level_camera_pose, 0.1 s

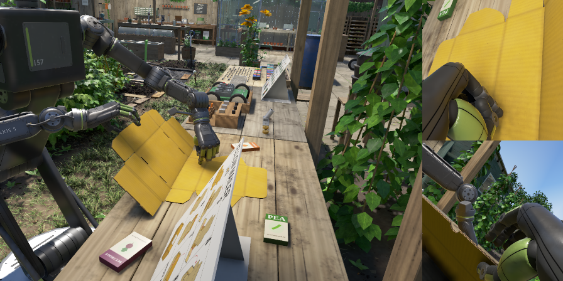R -234 344 947, 67 66 36, 58 -75 31, 31, tips 15 23 124, 21 69 125, 4 69 125, -12 70 122, -27 72 109. L -8 500 1041, -3 100 6, -43 -7 90, 0, tips 21 -44 80, 18 -43 123, 6 -44 74, -10 -40 66, -23 -39 60. Base. Camera 514, 2 37 93, 100 -5 0
R442586487567566536558425531031t500500500i500500500m500500500r500500500l500500500 L498625510497600506457493590000t500500500i500500500m500500500r500500500l500500500 B500500500

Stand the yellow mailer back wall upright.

R451578485569563537555422530029t499503499l500500499 L497629511496600507457492590000i496478505l501501501
